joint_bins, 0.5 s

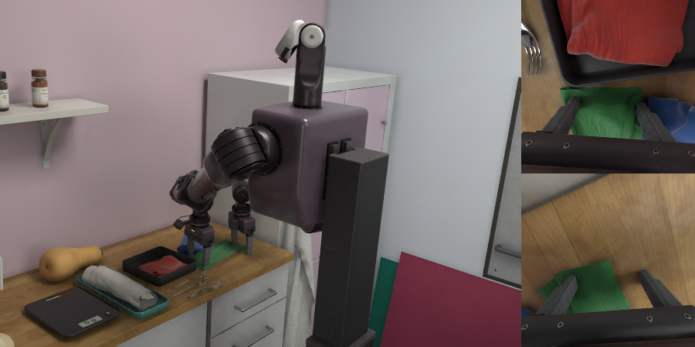R joints 12 3 16 80 -63 -95 -27, 479 -284 894, -1 -6 -100, -96 29 0, 88. L joints 52 -17 -52 27 -64 -56 6, 509 -97 894, 1 0 -100, 98 -18 1, 79. Torso joints 896. Base. Camera -739 1156 1708, 60 -75 -27, -77 -64 6

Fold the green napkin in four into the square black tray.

129 125 132 131 127 123 127 206 128 130 129 134 122 126 133 183 128 128 128 128
